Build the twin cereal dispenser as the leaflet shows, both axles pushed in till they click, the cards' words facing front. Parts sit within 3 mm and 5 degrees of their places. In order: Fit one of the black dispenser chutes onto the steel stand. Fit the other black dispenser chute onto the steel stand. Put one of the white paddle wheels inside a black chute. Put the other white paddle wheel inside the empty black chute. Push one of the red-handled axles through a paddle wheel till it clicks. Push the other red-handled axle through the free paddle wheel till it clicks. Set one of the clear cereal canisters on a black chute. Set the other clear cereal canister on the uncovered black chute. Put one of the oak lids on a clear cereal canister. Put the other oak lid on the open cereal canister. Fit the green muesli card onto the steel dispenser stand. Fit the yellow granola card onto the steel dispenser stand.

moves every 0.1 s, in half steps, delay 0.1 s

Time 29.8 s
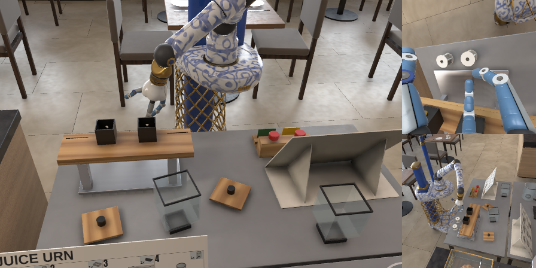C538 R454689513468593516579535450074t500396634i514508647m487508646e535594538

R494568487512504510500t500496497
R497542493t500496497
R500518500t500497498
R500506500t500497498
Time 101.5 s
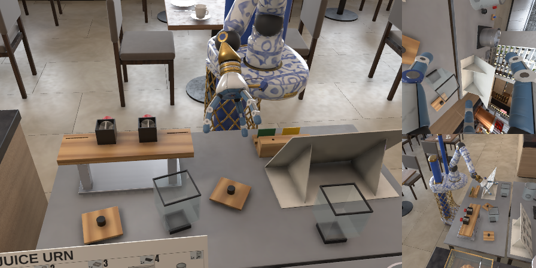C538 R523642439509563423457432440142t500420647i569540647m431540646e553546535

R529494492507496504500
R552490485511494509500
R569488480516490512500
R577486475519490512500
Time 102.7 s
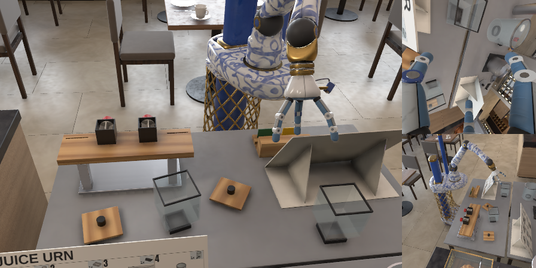C538 R567638426506588452489453412142t500420647i569540647m431540646e581551529

R601568467524482510500
R589584471521484508500
R580592474517484506500
R566588478514486504500
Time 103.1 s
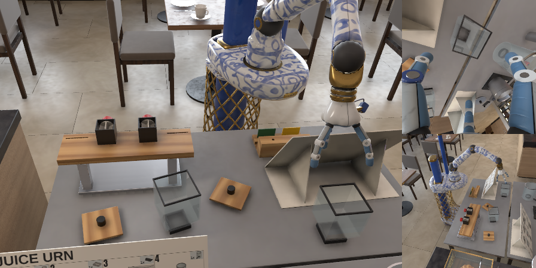C538 R589651420503595470505470405142t500420647i569540647m431540646e593568516

R554576482511490502500
R531556489507494500500
R510538495
R498518499
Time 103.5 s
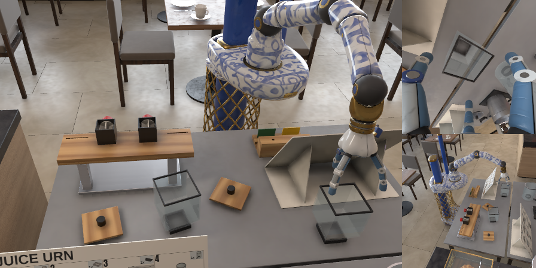C538 R600667416502598480513480403142t500420647i569540647m431540646e596584507

hold
R500498500
hold
hold
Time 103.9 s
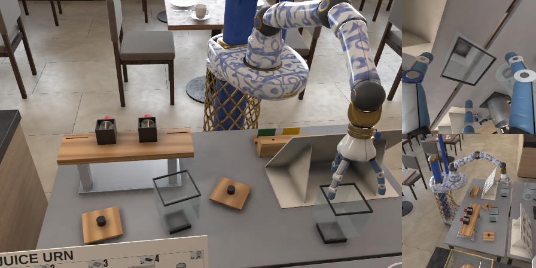C538 R600670416503598480513480403142t500420647i569540647m431540646e596585507

R499508497
R499520494499500502500
R500534493
R501544491
R500550493
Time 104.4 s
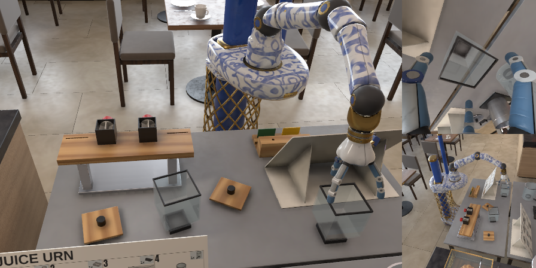C538 R600675415502598479513479403142t500420647i569540647m431540646e596589505

R500548493
R500538496
R499528497
hold
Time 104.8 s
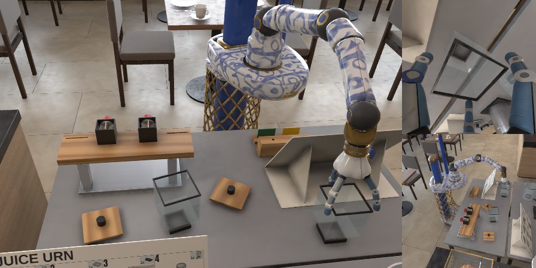C538 R600684413502598479513479403142t500420647i569540647m431540646e596595502

R500504500
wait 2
Rt500503500i498499500m503498500
Rt500509500i493496500m508495500
Rt500512500i490494500m511494500
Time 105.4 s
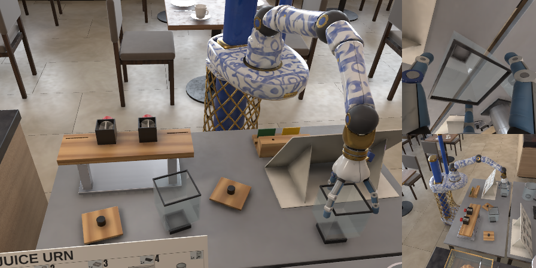C538 R600685413502598479513479403140t500422647i568539647m433538646e596595502

Rt500510500i491495500m511494500
Rt500507499i491495499m511494500
Rt500505500i501501500m500500501
Rt500505500m499501501
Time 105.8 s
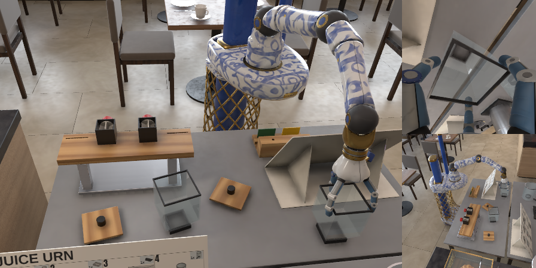C538 R600685413502598479513479403118t500435646i561534646m442533646e596595502

Rt500498501i491496501m509496501
Rt500507501i478488501m522488500
Rt500517501i467481499m533482497
Rt500521501i465482499m535482497
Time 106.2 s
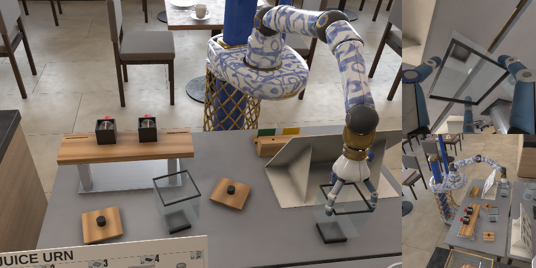C538 R600685413502598479513479403115t500435647i559532647m443530646e596595502

Ri466484498m535484497
hold
Ri466485498
hold
R500500500
R500490500
R500476500
R496450500
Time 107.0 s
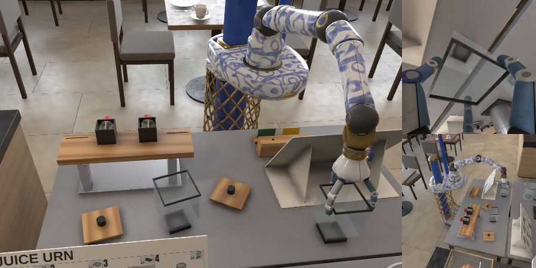C538 R600684413502598480513479403114t500436648i559531647m443530646e595594503

R488426500e499464516
R473406502
R460396508
R453390515t500519500i465486498m535485497
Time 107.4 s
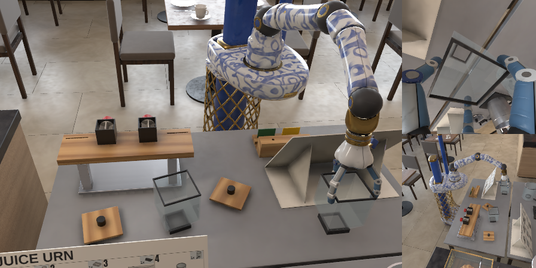C538 R597671413502598479513479403114t500436648i559531647m443530646e595587505

R453390522500500500500
R453394530
R452396536
R452398543
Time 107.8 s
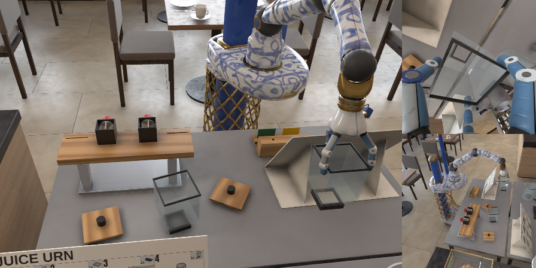C538 R588648418502598479513478403114t500436648i559531647m443530646e590572511

R454402547
R461416547m536486497e490452543
R468432539e493462538
R479454529
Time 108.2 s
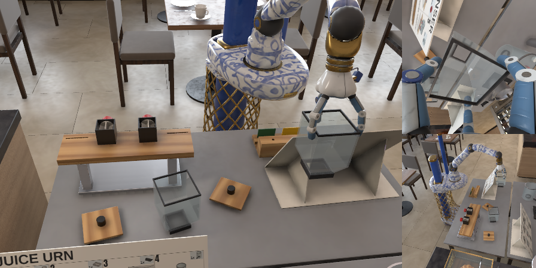C538 R577627428503598478513478403114t500436648i559531647m443530646e585558523

R486470519
R492486509
hold
R500498500
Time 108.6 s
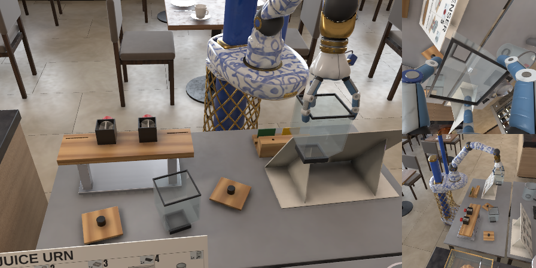C538 R575622432502598479513479403114t500436648i559531647m443530646e584555525

hold
Ri464487498
B500497500
B498493500
B496488500
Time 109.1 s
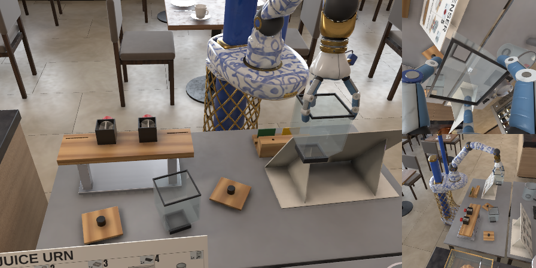C538 R574621431502598479513479403114t500437648i559532647m443530646e583555525

Rm537487497 B495483500
B494478501
B493473501
B491469500
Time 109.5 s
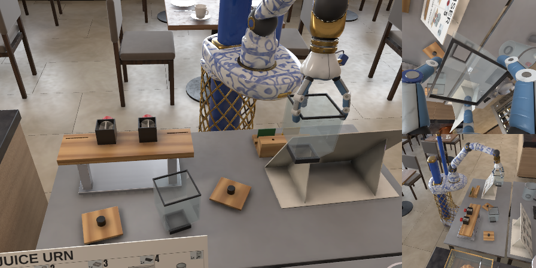C538 R566622430502598479513479403114t500437648i559532647m443530646e574555524

B490464500
B489460501
B488457501
B486455501
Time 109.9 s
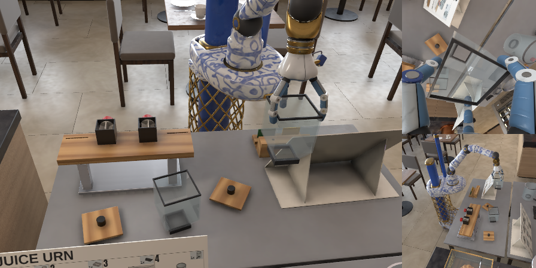C538 R550622428502598479513479403114t500437648i559532647m443530646e557555522

B486452501
B486449501
B485447501
B484447501
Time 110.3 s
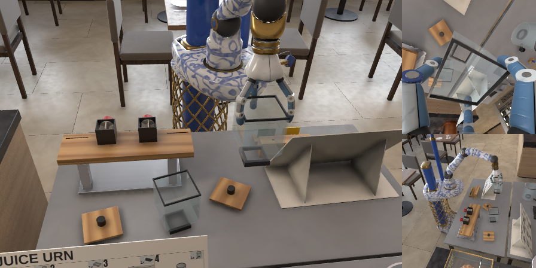C538 R529622426502598479513479403114t500437648i559532647m443530646e535555519

B485446501
B485446501
Rt500517500i463487498m538487497 B485446501
B485447501
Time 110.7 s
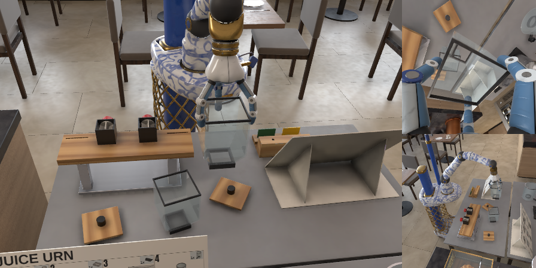C538 R509622423502598479514479403114t500437648i559532647m443530646e518555517

B485448501
B485451501
B486453501
B488455500
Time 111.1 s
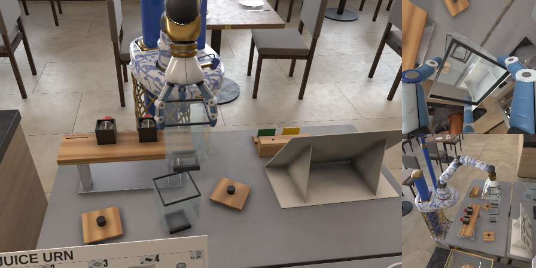C538 R486622421503598479514479403114t500437648i559532647m443530646e495555515

B489459500
B489463501
B490466501
B492470501
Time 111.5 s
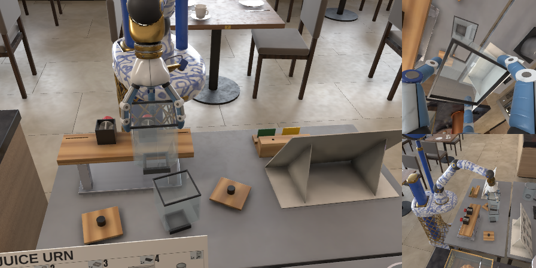C538 R469622418503598479514479403114t500437648i559532647m443530646e477555512

B493475500
B494481500
B496486500
B497490500
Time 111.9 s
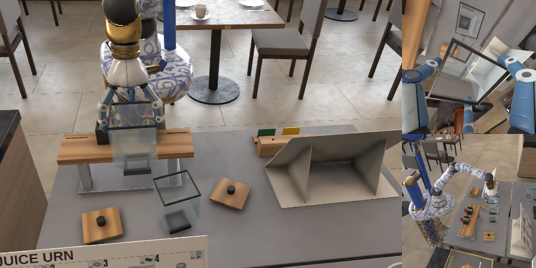C538 R457621417503598479514479403114t500437648i559532647m443530646e465555511

hold
hold
hold
hold
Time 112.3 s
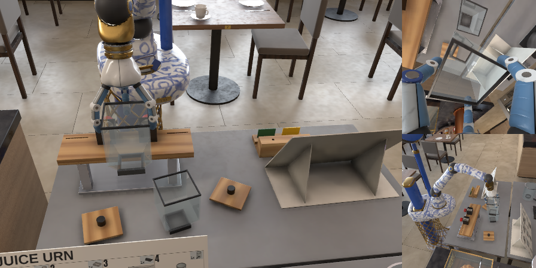C538 R455622417503598479514479403114t500437648i559532647m443530646e463555511

hold
Rt500516500i462488498
hold
hold
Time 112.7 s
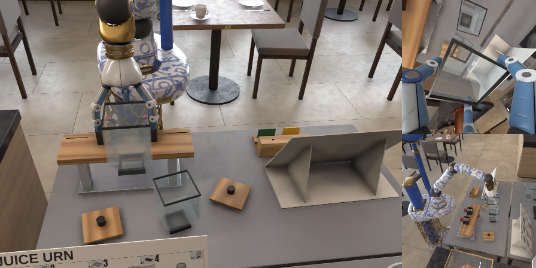C538 R455622417503598479514479403114t500437648i558532647m443530646e463555511

R491500511
R481500526
R466502550
R453504572
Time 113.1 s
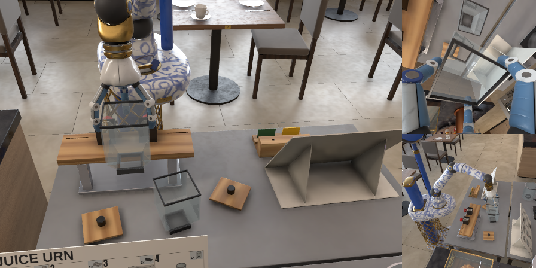C538 R453622419503598479514479403114t500437648i558532647m443530646e463553513

R444506593500502500500
R439506606
R438506614
R439504615503502499500
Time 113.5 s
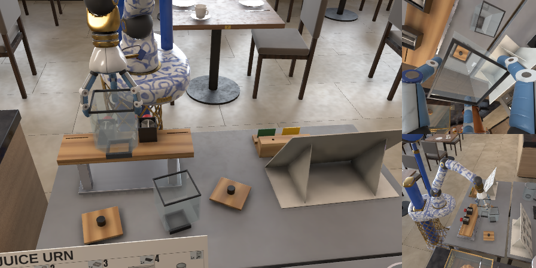C538 R441624440503597478513478403114t500437648i558532647m443530646e454540534

R443504618t500515500m539488497
R446506617
R453508605
R459510588503502502500
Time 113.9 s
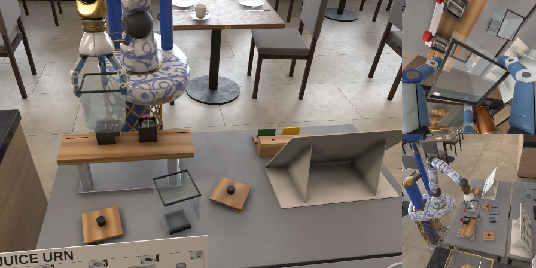C538 R430625462503597478513478403114t500437648i558532647m443531646e442535551

R475516555
R487518525
R497512505
hold
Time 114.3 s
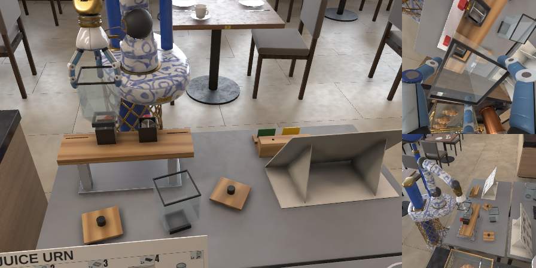C538 R425629475503598479512478403114t500437648i558532647m443531646e434535562

hold
R498498499
hold
hold
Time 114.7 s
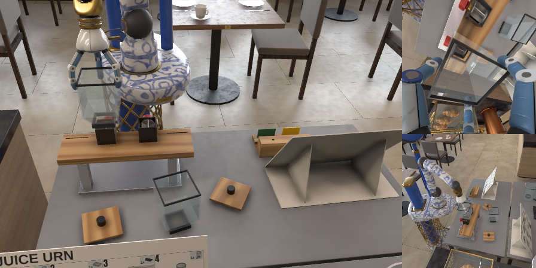C538 R424630475502598479512479403114t500437648i558532647m443531646e434535561

hold
R501500503
R501500503503500499500
R499502502t500514500m540488497
R500506500503500499500
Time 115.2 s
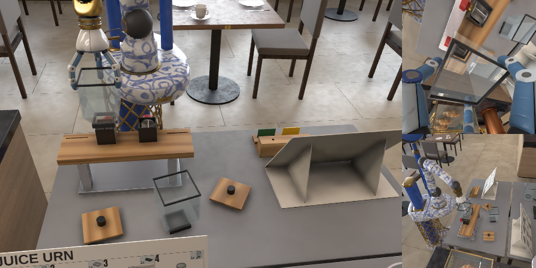C538 R424630475503598480512480403114t500437648i558532647m443531646e434535561

R499508502
R499508502502500501500
R500510500
R501510498
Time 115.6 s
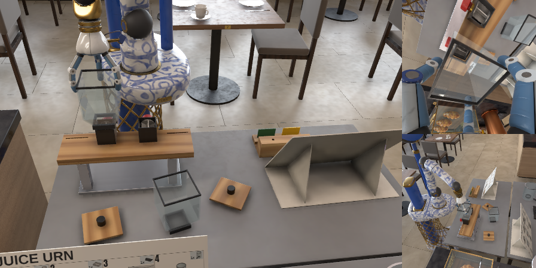C538 R424632475502598482512481402114t500437648i559532647m443531647e436535559

R500508500
R499508502
R499510502
R500510500
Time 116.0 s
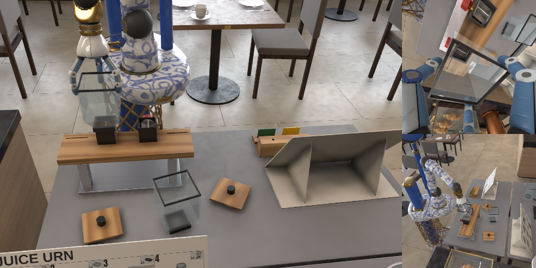C538 R424635475502598482512481403114t500437648i559532647m443531647e437535557

R500508500
R500508500
R500506500
R500498500
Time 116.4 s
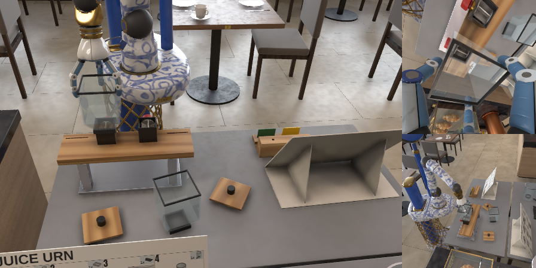C538 R424636475502598481512481403114t500438648i559532647m443532647e438535557

hold
Rt500512500i461488498
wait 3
R500500500t500510500i466489499m534487498
Rt500504500i486496501m514495501
Rt500499500i501500500m500501500
Ri501501500m499501500
Rt500498500i501501500m499501500
Rt500498500i501501500m499501500
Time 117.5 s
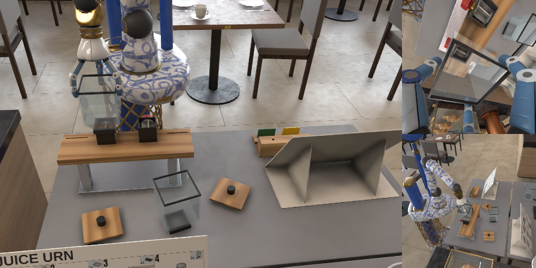C538 R424636475502598481512481403119t500435648i561533646m441532646e438535557

Rt500495500i503502500m497502500
Rt500491499i507505500m493505500
Ri505504500m495505500
Ri501502500m497503500
Rt500498500i498500500
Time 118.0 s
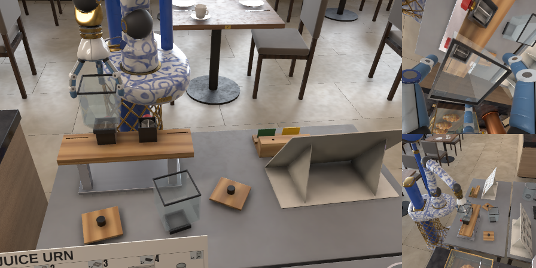C538 R424636475502598482512481403134t500427647i567538646m435537646e438535557

hold
hold
hold
R501488503t500498500i501501500m499501500
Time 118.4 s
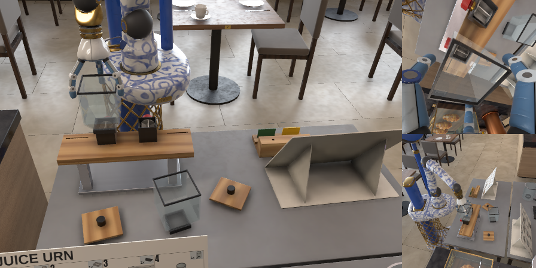C538 R424636475502598482512481403134t500425647i565537646m435538646e438535557

R500472504t500495500i504503500m496502500
R499454506
R501440506
R505430503
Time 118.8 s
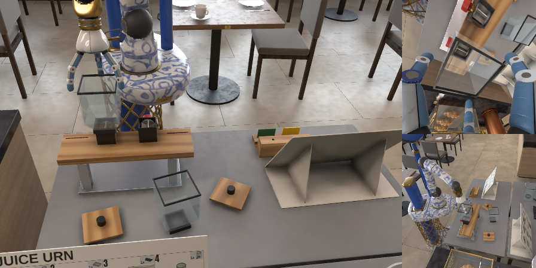C538 R424627476502598481512481403142t500420647i569540646m431540646e433535563

R513432494502496501500
R542458463505484503500
R574486431506470506500
R593504412507464507500
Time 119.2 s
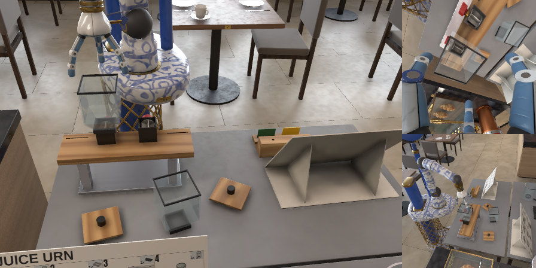C538 R430617472502599483520483403142t500420647i569540646m431540646e434535563

R593510412508464505500
R590520413507466504500
R590532413505466503500
R581554419505468503500
